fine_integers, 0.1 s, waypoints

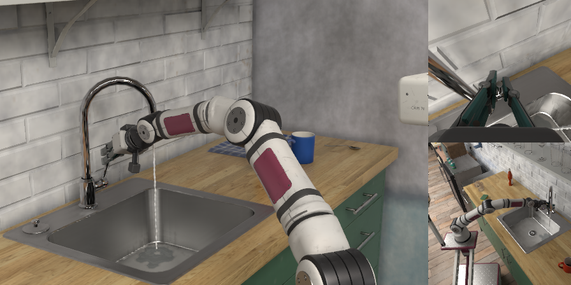R 445 -870 1046, 23 -84 -50, -97 -14 -21, 11. Camera 973 838 1577, -43 -86 -27, -89 45 0
44537,-86955,104565,16826,-16442,11813,1089

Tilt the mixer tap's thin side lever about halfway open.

44157,-86082,105174,16829,-16535,11736,2657
